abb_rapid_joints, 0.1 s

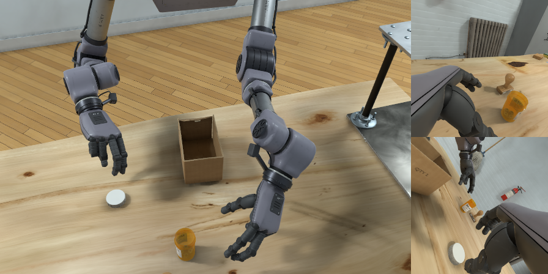R joints -9 22 133 24 -57 -20, 480 -291 88, 51 -8 -86, 76 52 40, 59, tips 15 10 125, 24 85 126, 5 84 125, -11 40 66, -27 38 59. L joints 45 -18 58 23 -61 15, 702 -45 74, -6 -70 -71, -100 9 0, 93, tips 15 7 124, 25 -100 126, 5 -101 125, -11 -40 66, -27 -38 59. Torso joints 362. Base. Camera 1100 -171 793, -68 13 -72, 19 98 0
T_ROB_R: MoveAbsJ [-9.1,22.1,133.0,24.1,-57.0,-19.9], vmax, fine, tool0;
T_ROB_R: g_MoveTo 59.0;
T_ROB_R: Set_thumb [15.1,10.4,124.7];
T_ROB_R: Set_index [24.0,85.1,125.7];
T_ROB_R: Set_middle [5.0,83.6,125.4];
T_ROB_R: Set_ring [-11.3,40.1,65.6];
T_ROB_R: Set_little [-27.1,37.7,59.0];
T_ROB_L: MoveAbsJ [44.6,-17.6,58.4,23.2,-60.8,14.6], vmax, fine, tool0;
T_ROB_L: g_MoveTo 92.6;
T_ROB_L: Set_thumb [15.2,7.2,124.3];
T_ROB_L: Set_index [25.3,-99.8,125.8];
T_ROB_L: Set_middle [5.0,-101.1,125.2];
T_ROB_L: Set_ring [-11.3,-40.1,66.5];
T_ROB_L: Set_little [-27.1,-37.7,59.3];
Set_torso [361.7];
Set_base [0.0,0.0,0.0];

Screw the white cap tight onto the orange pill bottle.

T_ROB_R: MoveAbsJ [-1.2,21.3,128.4,28.4,-69.4,-18.6], vmax, fine, tool0;
T_ROB_R: Set_thumb [15.1,10.8,124.7];
T_ROB_R: Set_index [24.0,84.9,125.1];
T_ROB_R: Set_middle [5.0,83.3,125.4];
T_ROB_R: Set_ring [-11.3,39.1,65.9];
T_ROB_R: Set_little [-27.1,37.2,59.9];
T_ROB_L: MoveAbsJ [44.7,-17.6,53.8,30.0,-55.4,13.2], vmax, fine, tool0;
T_ROB_L: g_MoveTo 74.4;
T_ROB_L: Set_thumb [15.2,-3.3,124.2];
T_ROB_L: Set_index [24.4,-89.9,125.6];
T_ROB_L: Set_middle [5.0,-90.0,125.2];
T_ROB_L: Set_ring [-11.1,-39.5,67.2];
T_ROB_L: Set_little [-26.7,-37.8,59.3];
Set_base [-0.1,-0.2,0.0];
